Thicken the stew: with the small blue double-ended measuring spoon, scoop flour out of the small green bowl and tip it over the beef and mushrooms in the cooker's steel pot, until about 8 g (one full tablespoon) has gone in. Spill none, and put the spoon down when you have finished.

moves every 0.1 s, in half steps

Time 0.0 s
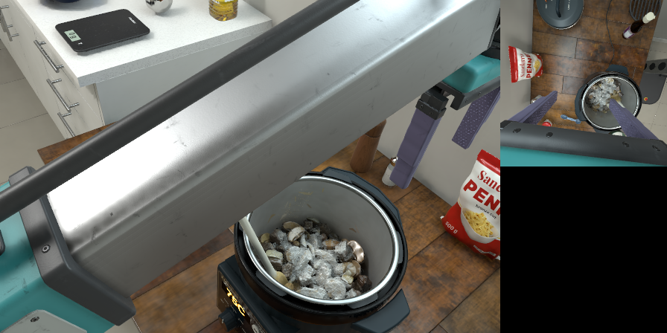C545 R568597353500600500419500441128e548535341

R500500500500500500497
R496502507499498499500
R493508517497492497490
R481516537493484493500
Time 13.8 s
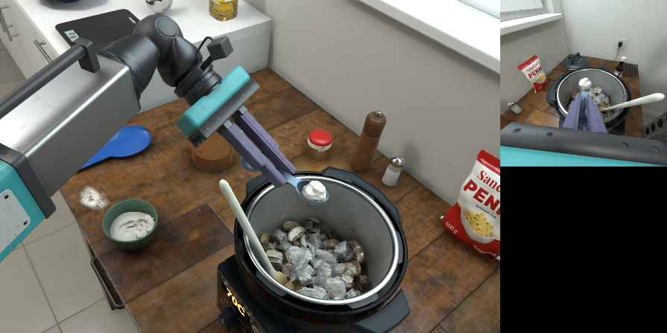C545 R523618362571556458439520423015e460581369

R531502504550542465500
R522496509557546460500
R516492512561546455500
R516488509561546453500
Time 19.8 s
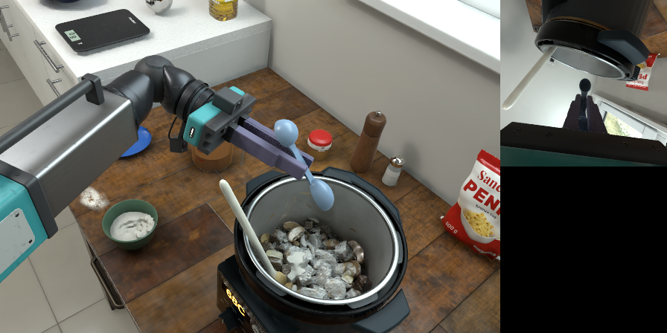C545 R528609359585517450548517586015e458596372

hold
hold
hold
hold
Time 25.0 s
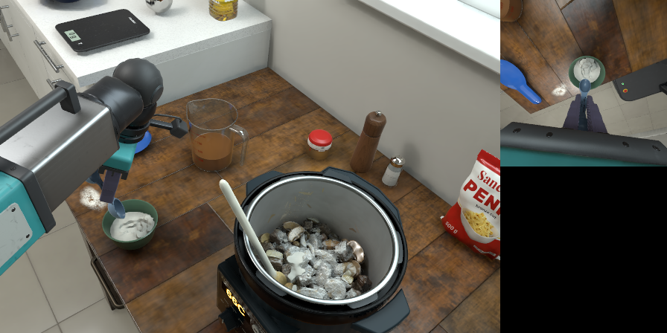C545 R441659386468595500500500400015e453593363

hold
hold
hold
hold
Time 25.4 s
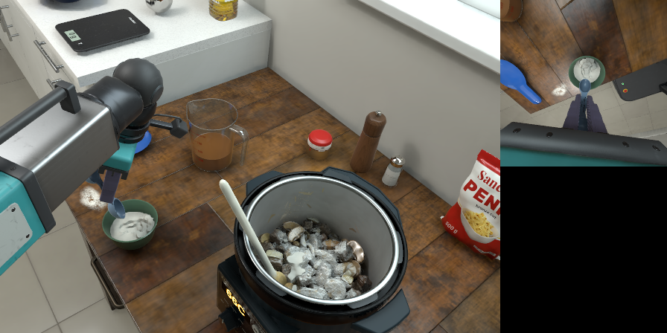C545 R441659386468595500500500400015e453593363

hold
hold
hold
hold
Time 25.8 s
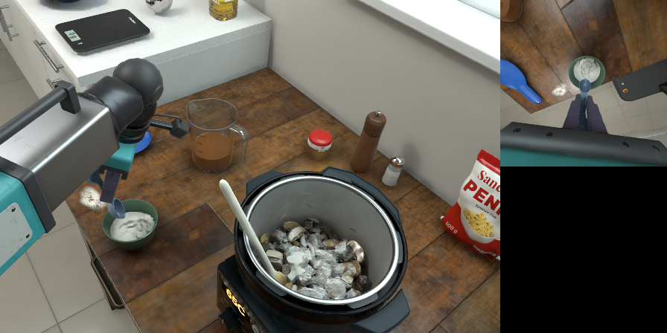C545 R441659386468595500500500400015e453593363

hold
hold
hold
hold
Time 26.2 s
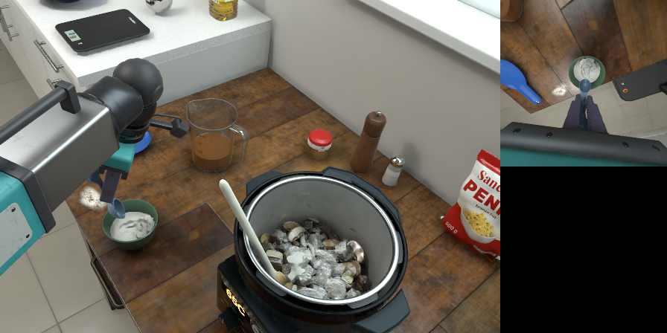C545 R441659386468595500500500400015e453593363

hold
hold
hold
hold
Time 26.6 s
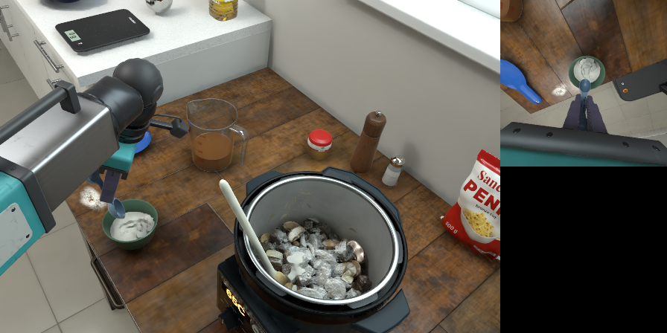C545 R441659386468595500500500400015e453593363

hold
hold
hold
hold
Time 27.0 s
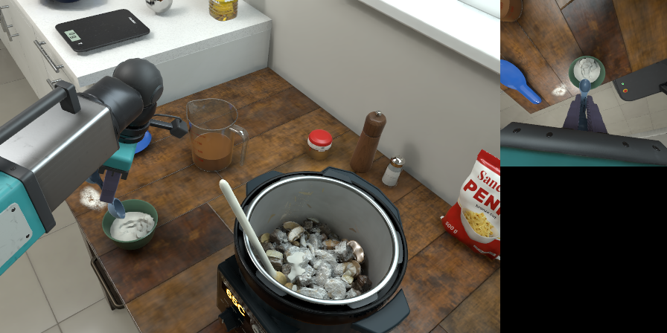C545 R441659386468595500500500400015e453593363

hold
hold
hold
hold
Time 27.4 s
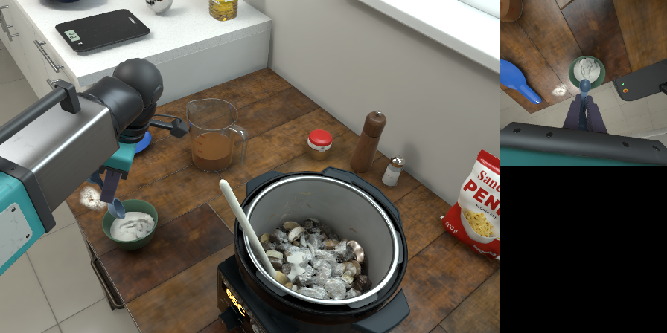C545 R441659386468595500500500400015e453593363

hold
hold
hold
hold
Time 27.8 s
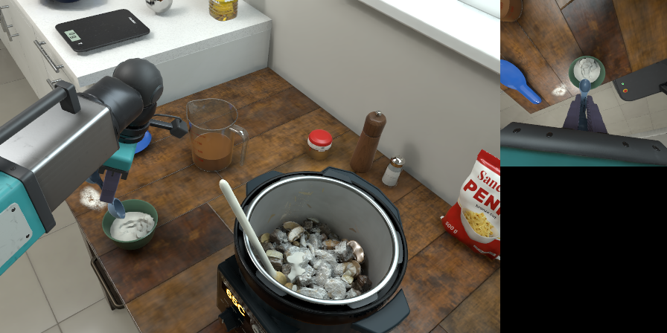C545 R441659386468595500500500400015e453593363

hold
hold
hold
hold
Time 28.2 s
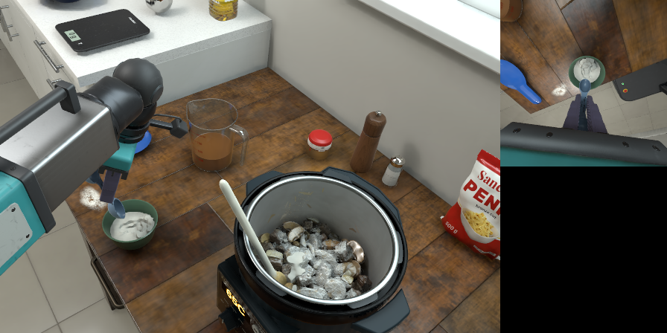C545 R441659386468595500500500400015e453593363

R500506500500500497500
R503516500500500494500
R504532501500500492500
R506542500501500487500
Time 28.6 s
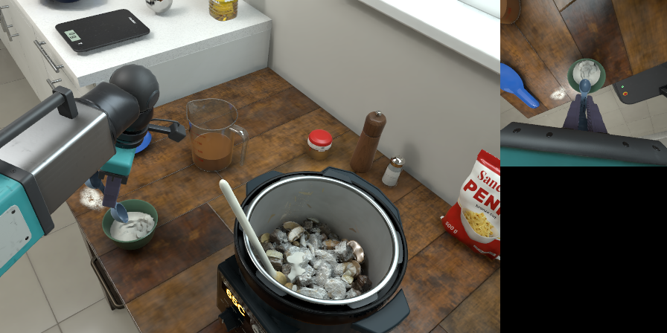C545 R442664386472596500500500400015e451596364

R508544500500500482500
R513540501500500479500
R513532501500500473500
R513522501501500466500
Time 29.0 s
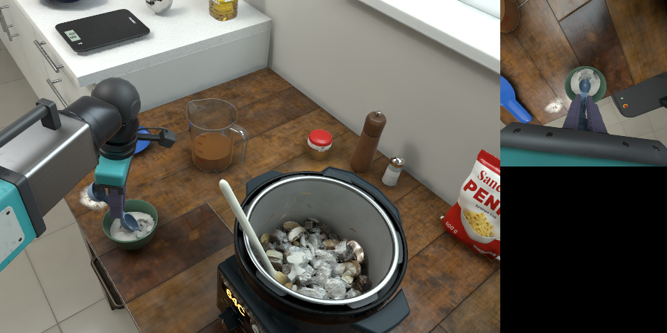C545 R444672386489599500500500400015e444601363

R510514501501500460500
R506510500499500462500
R501510501499500462500
R497512500499500462500
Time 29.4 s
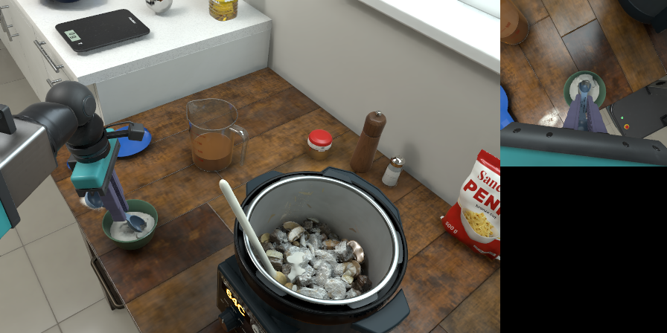C545 R445675386517599500500500400015e429603362

R494510500501500460500
R494510500502500462500
R494510500501500463500
R494510500499500462500
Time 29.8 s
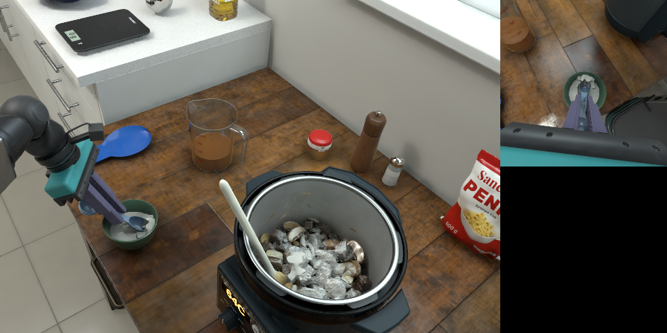C545 R444677386544590500500500400015e412609361

R497508500499500462500
R496504502499500462500
R494500500499500462500
R493494499499500462500
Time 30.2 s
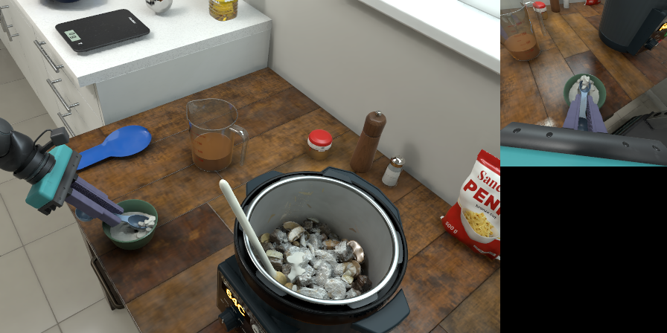C545 R443677386567574500500500400015e397619362

R491488498501500463500
R490482499499500465500
R486472501500500467500
R483470501500500473500
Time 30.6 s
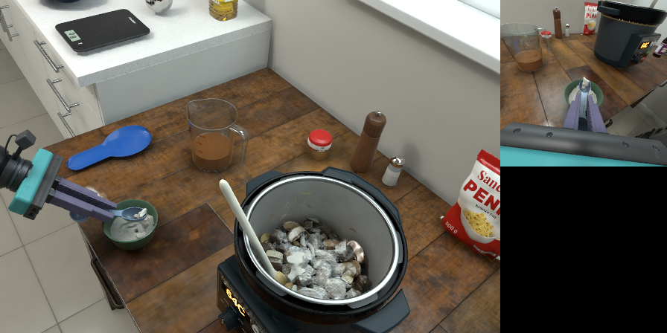C545 R441673386583555500500500400015e385627362

R486472501500500482500
R490480499499500489500
R494490500500500494500
R500498500500500497500
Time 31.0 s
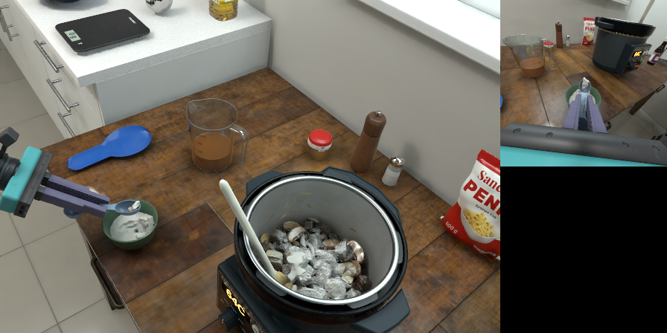C545 R439669386587549500500500400015e380628362

hold
hold
hold
hold
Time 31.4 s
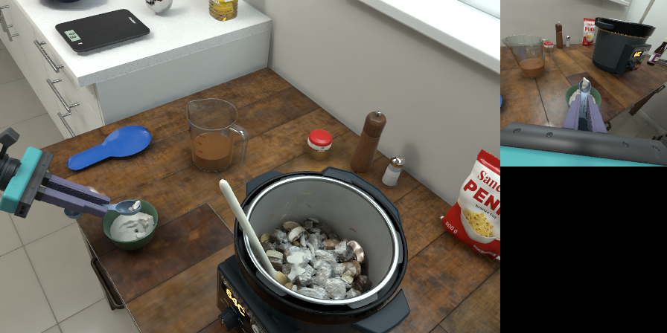C545 R439669386587548500500500400015e380629362

hold
hold
hold
hold
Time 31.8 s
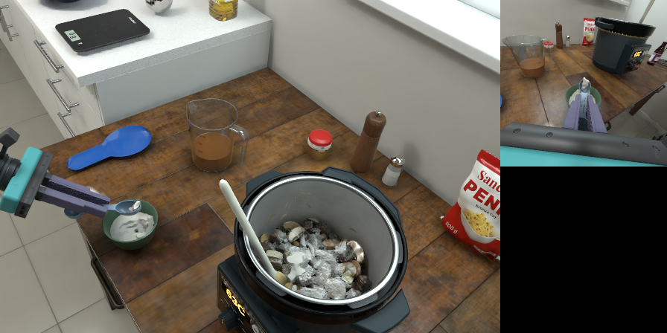C545 R439669386587548500500500400015e380629362

hold
hold
hold
R504492498
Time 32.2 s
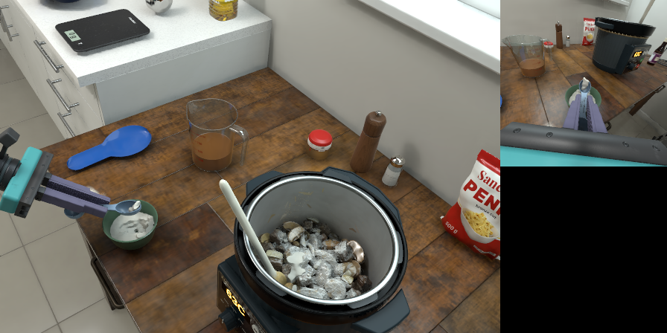C545 R439669386587548500500500400015e380629362

R510484498500502500500
R518472495500504500500
R527460494500506500500
R536446492500508500500
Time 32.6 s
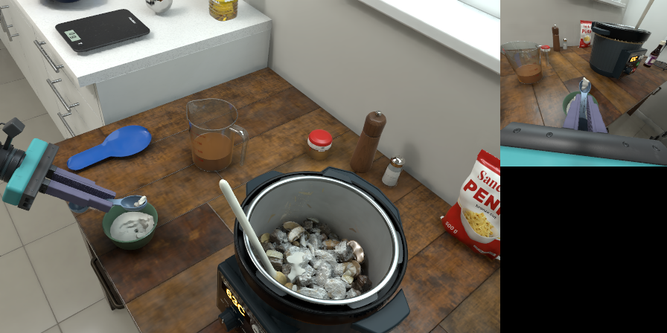C545 R444662385587549497497500400015e384624362

R543434490499510501500
R552424487500512503500
R556422485501512501500
R559422485500512500500
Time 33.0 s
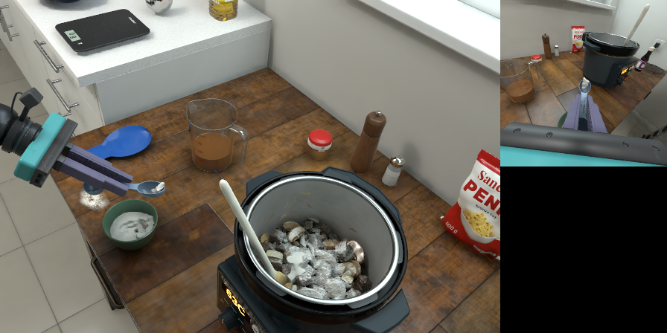C545 R455647382585551490488500401015e393610364

R561422485500514500500
R563424484500514500500
R566428483500514500500
R570432482500514500500
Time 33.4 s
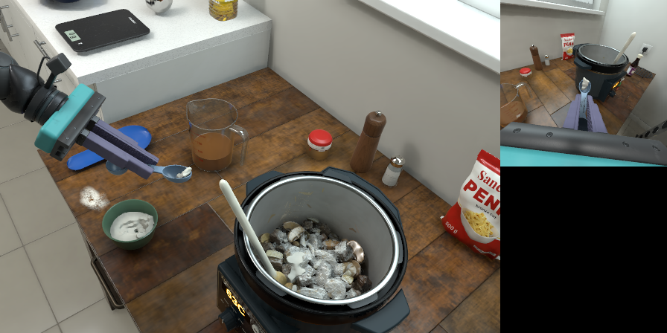C545 R469631379583552481478500402015e406596366

R574438480500514500500
R578446476500516500500
R581452476500516500500
R585460474501516501500
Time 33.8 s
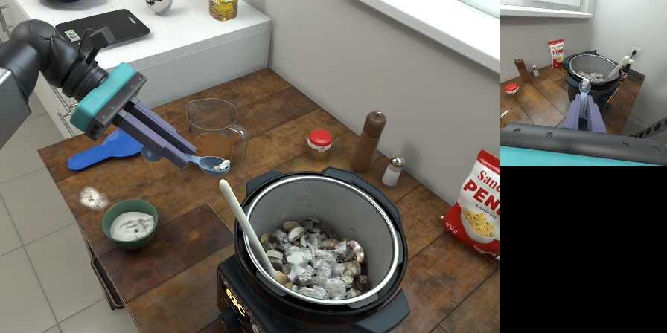C545 R485620374580553472467500406015e422585369

R588470471501514501500
R589480469501514501500
R590488468500514500500
R590496468500514500500
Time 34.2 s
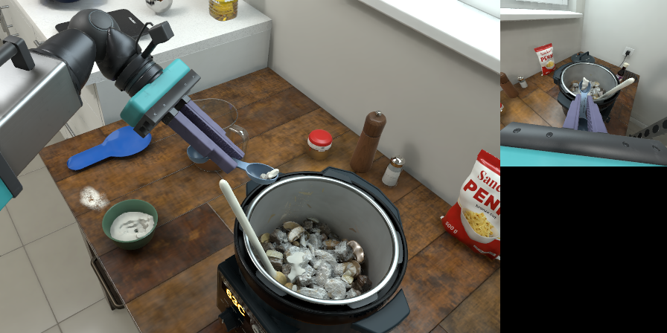C545 R505616367575555464457500410015e440580369

R588502471504516498500
R578508476512520495500
R568510480521524489500
R555508490530528481500
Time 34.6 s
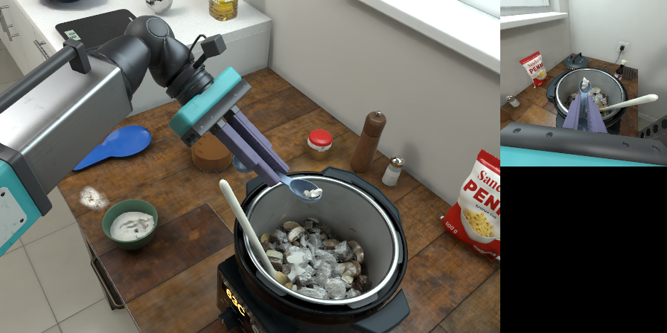C545 R521618362572556458443512419015e458581369

R544504496540534474500
R531498504550542465500
R522494509559546458500
R515492510563546454500
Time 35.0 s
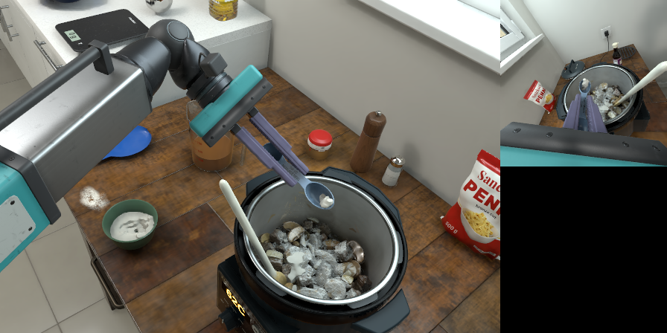C545 R527617363573553457432555452015e464582371

R513490509563546454500
R512486508561544453500
R512486505562544451500
R510484501564542450500
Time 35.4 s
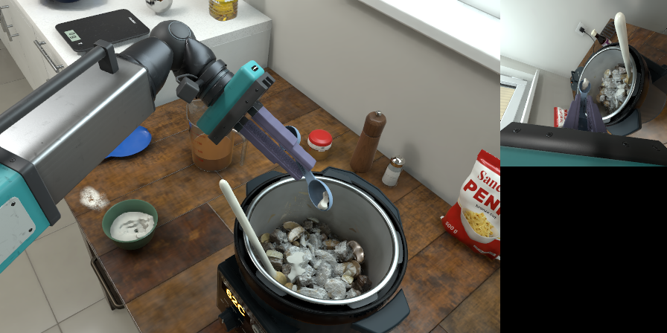C545 R530615364576546455451587506015e464584374

R508484497562540448500
R504486496562536448500
R502486494564534447500
R500486492562534445500
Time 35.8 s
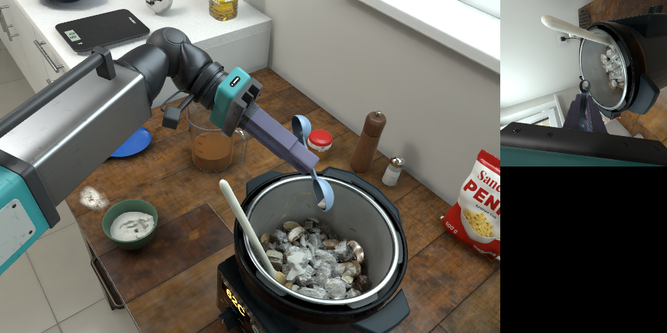C545 R531612363580537454493583555015e463586373

R497486489562532445500
R492488488561528447500
R492490488559524446500
R489494488555520450500
